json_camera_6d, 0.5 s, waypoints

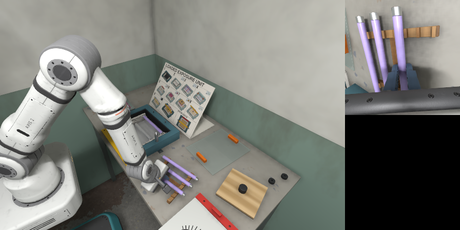R -33 277 807, 33 46 82, -56 80 -23, 15. Base. Camera 735, -1 -79 -61
{"arm": {"position": [-0.033, 0.277, 0.807], "rotation": [0.762, 0.383, -0.522, -0.557, 0.799, -0.228], "gripper": 0.015}, "base": [0.000, 0.000, 0.000]}

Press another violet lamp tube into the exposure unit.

{"arm": {"position": [-0.038, 0.242, 0.796], "rotation": [0.762, 0.357, -0.541, -0.549, 0.798, -0.247], "gripper": 0.000}, "base": [0.000, 0.000, 0.000]}
